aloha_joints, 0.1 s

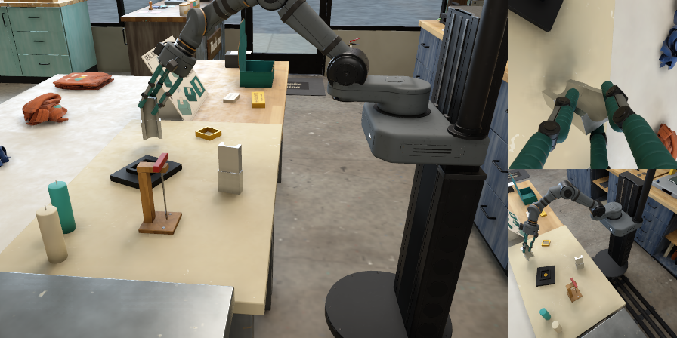R joints 4 8 40 80 24 37 -4, 804 -48 136, 56 18 -81, 51 69 51, 36. Torso joints 731. Base. Camera 374 1202 566, 8 -89 -45, -100 -8 0
[0.065, 0.147, 0.705, 1.400, 0.424, 0.640, -0.073, 0.28, 0.731, 0.000, 0.000, 0.000]

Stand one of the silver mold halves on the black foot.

[0.107, 0.047, 0.709, 1.349, 0.453, 0.804, -0.322, 0.22, 0.731, 0.000, 0.000, 0.000]
